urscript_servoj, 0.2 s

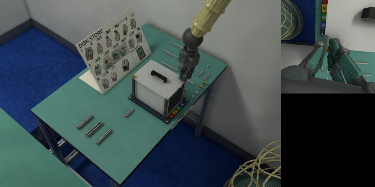R joints 148 9 -8 126 -9 -20 -49, 581 -327 188, 1 0 -100, 71 -70 0, 10. Torso joints 694. Base. Camera 699 627 1187, 6 -63 -77, -99 -10 0
servoj([2.5775, 0.1638, -0.1423, 2.1996, -0.1585, -0.3570, -0.8530])
rq_move(233)
set_torso([0.694])
set_base([0.000, 0.000, 0.0000])

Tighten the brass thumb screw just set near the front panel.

servoj([2.5680, 0.0976, -0.1793, 2.2004, 0.0539, -0.3520, -0.5841])
rq_move(235)
set_base([0.000, 0.000, -0.0002])
